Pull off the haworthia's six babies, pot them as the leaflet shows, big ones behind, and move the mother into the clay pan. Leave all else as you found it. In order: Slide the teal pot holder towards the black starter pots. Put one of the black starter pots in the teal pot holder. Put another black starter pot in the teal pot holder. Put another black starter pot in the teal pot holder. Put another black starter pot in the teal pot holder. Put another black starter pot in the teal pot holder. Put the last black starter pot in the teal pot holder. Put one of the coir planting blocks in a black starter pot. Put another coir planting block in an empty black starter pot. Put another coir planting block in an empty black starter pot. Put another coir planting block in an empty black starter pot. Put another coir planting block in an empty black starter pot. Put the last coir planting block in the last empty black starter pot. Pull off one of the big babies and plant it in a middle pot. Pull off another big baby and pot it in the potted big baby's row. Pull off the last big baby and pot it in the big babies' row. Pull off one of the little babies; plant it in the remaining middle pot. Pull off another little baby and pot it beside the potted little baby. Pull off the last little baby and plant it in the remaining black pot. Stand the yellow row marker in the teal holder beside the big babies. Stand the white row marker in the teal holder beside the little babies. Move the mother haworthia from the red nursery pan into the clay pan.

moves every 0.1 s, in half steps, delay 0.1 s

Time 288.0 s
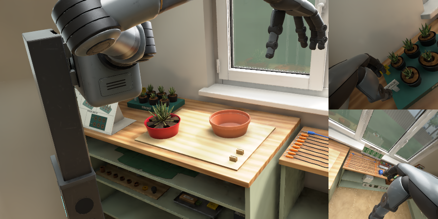C524 R570552435500600500590500544096t517487622i529606623m506607625r482607621e468522388 L441655705505600506435508425045t517484624i526422625m506423624r487460566e398555620

R501464502e500460500 L500462500e500462500
R501462502e500460500 L500462500e500462500
R500466500e498460501 L500466500e500466500
R499476498e496462501 L500476500e502476499
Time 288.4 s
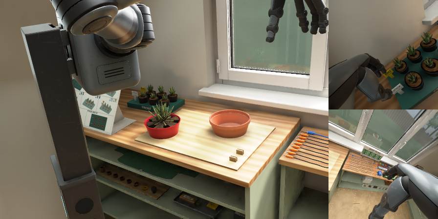C524 R570542436500600500590500544096t517487622i529606623m506607625r482607621e468511388 L441645705505600506435507425045t517484624i526422625m506423624r487460566e398544620

L500490500
hold
hold
hold
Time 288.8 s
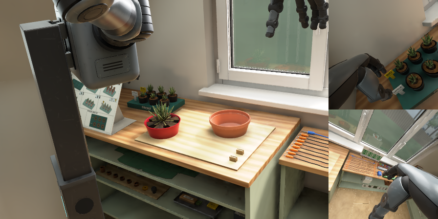C524 R569541435500600500590500544096t517487622i529606623m506607625r482607621e468508388 L441644705505600506435507425045t517484624i526422625m506423624r487460566e399543620

hold
R500498500 L509484501t500504500i500497500m500496500
L522466503t500509500i501491500m500490500
L540448506499502503500t500514500i501486500m500485500
